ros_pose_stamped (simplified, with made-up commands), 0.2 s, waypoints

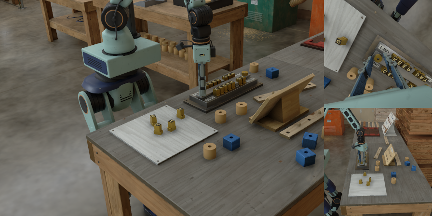R 391 130 64, 0 0 -100, -76 65 0, 38. Base. Camera 1372 -797 704, -71 53 -47, 62 78 -7
pose: {position: {x: 0.3914, y: 0.1302, z: 0.0639}, orientation: {x: -0.417, y: 0.909, z: -0.002, w: 0.001}}
gripper: {position: 0.0378}
base: {forward: 0.0000, left: 0.0000, turn_left: 0.000}

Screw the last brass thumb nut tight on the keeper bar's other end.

pose: {position: {x: 0.3913, y: 0.1301, z: 0.0639}, orientation: {x: -0.418, y: 0.908, z: -0.002, w: 0.000}}
gripper: {position: 0.0400}
base: {forward: 0.0000, left: 0.0001, turn_left: 0.000}
